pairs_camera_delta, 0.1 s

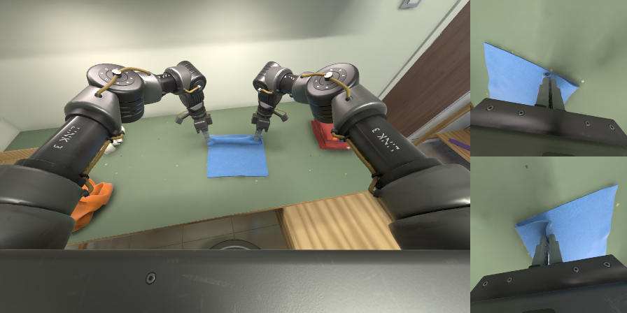R 102 -88 739, -16 72 67, -6 67 -74, 5. L -127 -83 735, 19 72 67, -16 -65 74, 3. Base. Head 0 54. Camera 1381, 0 -58 -81

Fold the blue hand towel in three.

R: position x=+0 y=+14 z=+7 rotation rx=-2.4 ry=+0.0 rz=+0.0 grip=-1 | L: position x=+0 y=+15 z=+7 rotation rx=-2.1 ry=-0.4 rz=+0.3 grip=-2 | base forward=+0 left=+0 turn_left=+0.0 | head pan=+0.1 tilt=-0.1
